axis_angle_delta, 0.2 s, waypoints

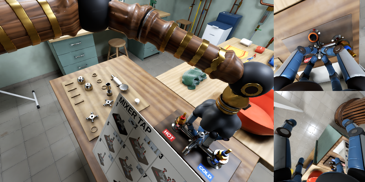R 558 -416 323, 0 0 -100, 0 100 0, 195, tips 0 -110 179, 109 0 179, 0 109 179, -109 0 179. L 777 138 104, 0 0 -100, 64 -77 0, 25, tips 0 22 179, 21 -2 179, 0 -23 178, -22 1 178. Base. Camera 439 43 569, 32 62 -71, 91 -41 4

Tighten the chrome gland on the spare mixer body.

right position: 0.0 0.0 0.0; middle: 0.0 0.0 0.0
left position: -0.1 0.0 0.0; rotation: 0.00 0.00 -1.00 22.5; gripper: 1.0; thumb: 0.0 -1.0 -0.5; index: -1.2 0.4 -0.6; middle: -0.1 1.1 -0.5; ring: 1.3 -0.4 -0.7
base: 0.0 0.0 0.0
